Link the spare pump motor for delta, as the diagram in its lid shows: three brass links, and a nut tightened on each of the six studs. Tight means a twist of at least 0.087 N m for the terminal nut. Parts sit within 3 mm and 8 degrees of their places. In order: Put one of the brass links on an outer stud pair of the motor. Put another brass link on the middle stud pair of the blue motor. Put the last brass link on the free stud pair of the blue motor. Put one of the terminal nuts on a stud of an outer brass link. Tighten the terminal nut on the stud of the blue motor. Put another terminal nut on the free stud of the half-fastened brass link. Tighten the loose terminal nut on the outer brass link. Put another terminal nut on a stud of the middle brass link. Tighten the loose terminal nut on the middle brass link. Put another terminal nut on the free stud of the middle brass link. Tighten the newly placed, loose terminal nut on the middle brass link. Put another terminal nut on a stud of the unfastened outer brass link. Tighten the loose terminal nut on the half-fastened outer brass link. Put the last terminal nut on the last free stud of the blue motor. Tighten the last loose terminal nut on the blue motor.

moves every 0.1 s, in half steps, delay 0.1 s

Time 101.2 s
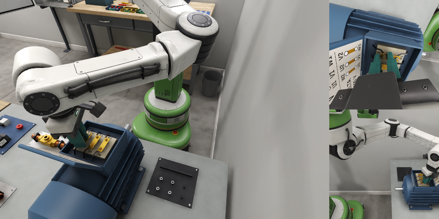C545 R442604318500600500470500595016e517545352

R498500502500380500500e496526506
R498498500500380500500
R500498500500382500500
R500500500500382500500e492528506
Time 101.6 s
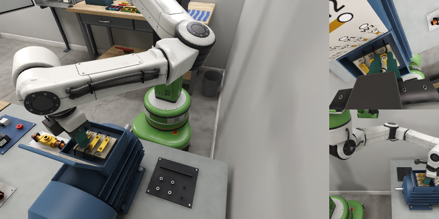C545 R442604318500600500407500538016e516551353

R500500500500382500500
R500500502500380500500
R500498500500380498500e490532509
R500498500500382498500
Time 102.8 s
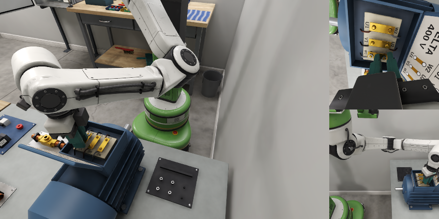C545 R441604318500600500506500400016e510568359

hold
hold
hold
hold
hold
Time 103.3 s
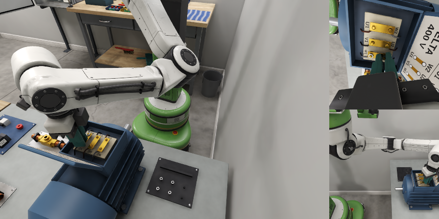C545 R441604318500600500506500400009e510568359

R500500500500502500500
R500500500500534500500e519458485
R500500500500578500500e535420474
R502500500500606500500
R502500500500614498500e513452485
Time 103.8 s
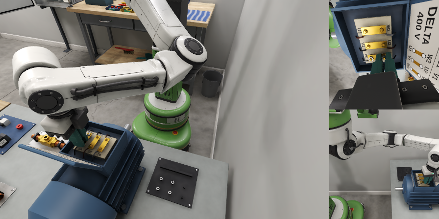C545 R441604318499600500460500408009e515557355

R502500500500614498500
R500500500500614500500e507466490
R500500500500614500500
R500500500500614500500
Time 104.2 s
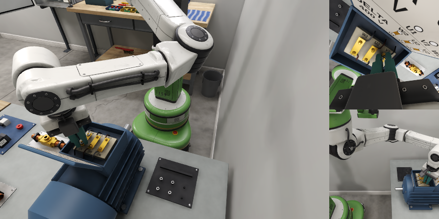C545 R442604318500600501405500469009e516550353

R500500500498614500500e504470492
R500498500498614500500
R502498500500614500500
R500498500500614500500e502476494
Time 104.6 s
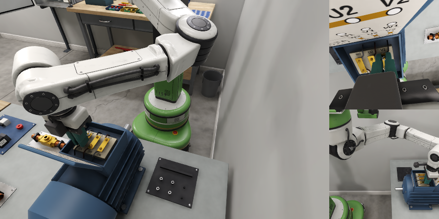C545 R442604318500600500413500550009e517545352

R500498500500614500500
R500498500500614500500
R500498500500614500500
R500498500498614500500
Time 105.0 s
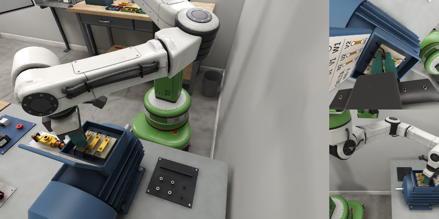C545 R442604318500600501479499598009e517541351

R500498500498614500500
R500498500500614500500
R500498500500614500500e502478496
R500498500500614500500
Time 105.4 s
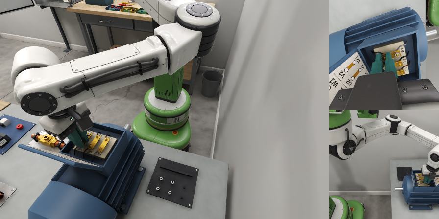C545 R442604318500600500566500575009e517537350

R500498500500604500500
R500498500500588500500e498486496
R500498500500570500500
R500498500500558500500
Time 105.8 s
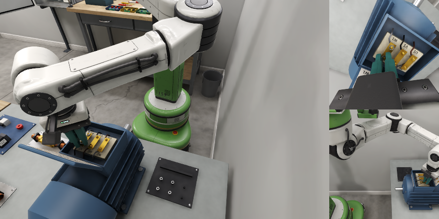C545 R442604318500600500596500529010e517534349

R500498502500538500500
hold
hold
R500498500500500500510
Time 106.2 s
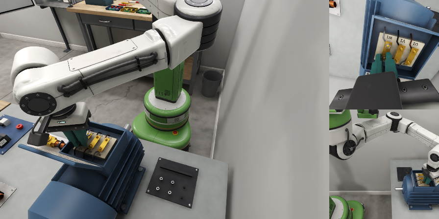C545 R442604318500600500599500513010e517534349

R500498500500500500506
hold
hold
hold
R500494502500492500500
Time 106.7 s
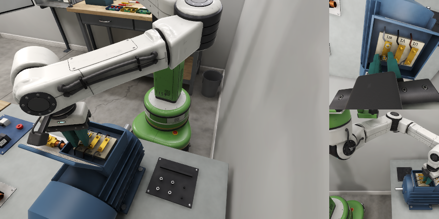C545 R442604318500600500599500513016e517534349

R500486502500482500500
R502484506500478500500
R505488512500476500500e508488504
R507494522500476500500e512492507
